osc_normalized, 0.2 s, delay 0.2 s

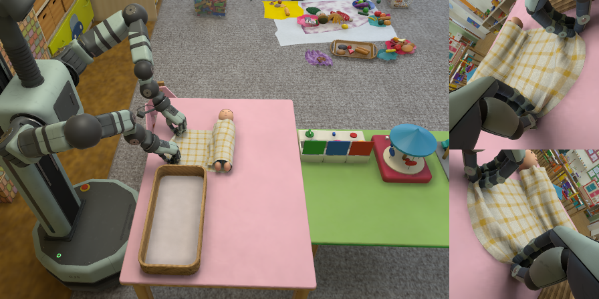R 447 -45 10, 2 1 -100, 94 33 2, 0, tips 12 31 102, 16 42 103, 3 44 103, -11 44 102. L 450 94 11, 3 0 -100, -94 35 -3, 0, tips 12 -33 102, 17 -43 103, 3 -41 102, -11 -41 103. Base. Camera 709 -958 1057, -5 68 -73, 100 6 -1

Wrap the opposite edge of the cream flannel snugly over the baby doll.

[0.007, 0.002, 0.003, 0.000, 0.000, 0.000, 1.00, -0.006, -0.017, 0.020, -0.004, 0.009, 0.005, 0.000, 0.000, 0.000, 0.000, -0.010, 0.000, 0.009, -0.002, 0.001, 0.000, 0.000, 0.000, 1.00, -0.010, 0.042, 0.022, 0.006, -0.020, 0.017, -0.002, -0.003, 0.006, 0.000, 0.010, 0.000, 0.000, 0.000, 0.000]
